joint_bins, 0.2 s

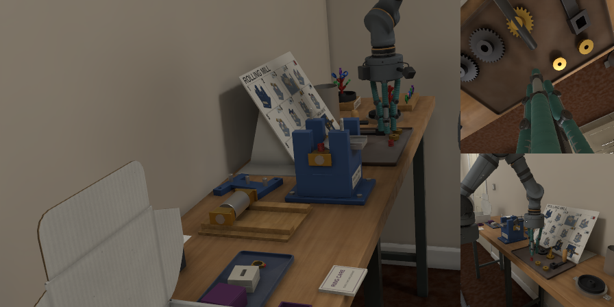R joints 88 -69 29 120 -9 37 -36, 368 -257 60, -1 1 -100, 13 -99 -1, 23. Torso joints 744. Base. Camera 82 1393 511, 41 -87 -28, -91 -39 -12

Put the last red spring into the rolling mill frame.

128 128 131 128 129 124 128 45 128 128 128 128
